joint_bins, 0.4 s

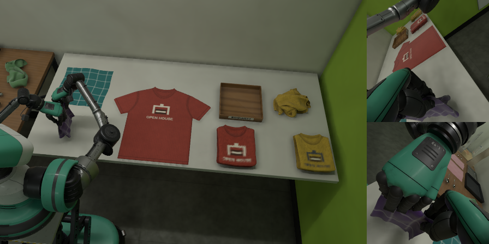R joints 77 18 -57 70 92 -85 -54, 545 12 947, -1 1 -100, -16 99 1, 0, tips 15 34 125, 21 49 125, 3 48 126, -13 47 122, -28 49 109. L joints 56 26 -42 108 72 -87 -22, 450 1 945, 1 -1 -100, -15 99 -1, 0, tips 14 -36 125, 21 -49 125, 2 -50 126, -13 -48 122, -28 -49 109. Torso joints 230. Base. Camera -387 -666 2262, 57 4 -82, 10 -99 2

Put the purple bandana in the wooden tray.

146 120 134 110 125 123 143 0 128 128 128 128 128 128 128 128 128 128 128 128 128 128 128 154 117 134 100 150 109 106 0 128 128 128 128 128 128 128 128 128 128 128 128 128 128 128 128 128 128 128
